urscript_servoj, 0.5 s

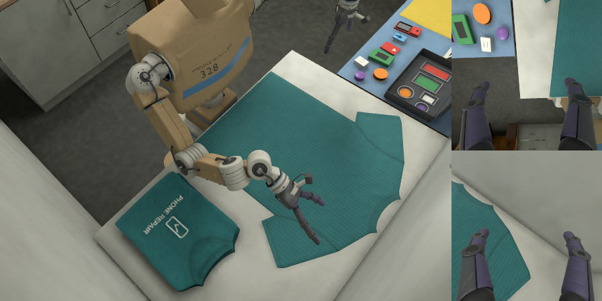R joints 58 13 -9 78 -47 -65 111, 688 -244 200, 84 10 -54, 37 -83 42, 126, tips 0 -74 146, 0 74 147. L joints -17 146 25 111 -59 44 -123, 353 367 222, 0 0 -100, 0 -100 0, 126, tips 0 75 146, 0 -74 147. Torso joints 426. Base. Camera 746 -611 1163, -37 33 -87, 74 66 -6
servoj([1.0132, 0.2203, -0.1658, 1.3566, -0.8223, -1.1386, 1.9398]) # right
rq_move(0) # right
set_thumb([0.000, -0.074, 0.146]) # right
set_index([0.000, 0.074, 0.147]) # right
servoj([-0.3005, 2.5530, 0.4279, 1.9447, -1.0268, 0.7680, -2.1434]) # left
rq_move(0) # left
set_thumb([0.000, 0.075, 0.146]) # left
set_index([0.000, -0.074, 0.147]) # left
set_torso([0.426])
set_base([0.000, 0.000, 0.0000])

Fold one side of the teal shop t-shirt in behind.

servoj([0.7680, 0.1222, 0.1426, 1.5283, -0.5631, -1.4249, 2.0116]) # right
servoj([-0.2996, 2.5551, 0.4280, 1.9418, -1.0281, 0.7712, -2.1451]) # left
set_torso([0.424])
set_base([0.000, 0.000, 0.0002])
